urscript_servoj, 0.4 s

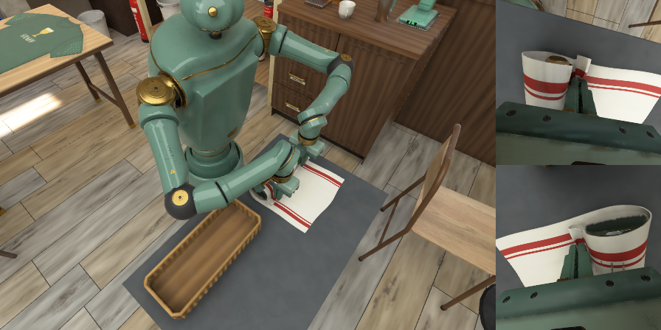R joints 83 34 -77 108 114 -118 22, 482 -126 822, 1 1 -100, -100 0 -1, 3. L joints 92 22 -90 105 114 -108 28, 462 47 820, 0 0 -100, 100 1 0, 3. Torso joints 220. Base. Camera 711 -543 1605, -40 46 -80, 76 65 -1
servoj([1.4427, 0.5900, -1.3396, 1.8930, 1.9817, -2.0598, 0.3798]) # right
rq_move(249) # right
servoj([1.6138, 0.3777, -1.5663, 1.8294, 1.9812, -1.8829, 0.4907]) # left
rq_move(249) # left
set_torso([0.220])
set_base([0.000, 0.000, 0.0000])

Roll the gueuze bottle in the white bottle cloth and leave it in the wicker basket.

servoj([1.4538, 0.5653, -1.3366, 1.8275, 1.9877, -2.0679, 0.3441]) # right
rq_move(221) # right
servoj([1.6150, 0.3666, -1.5557, 1.7743, 1.9877, -1.8860, 0.4470]) # left
rq_move(221) # left
set_base([0.000, 0.000, -0.0001])
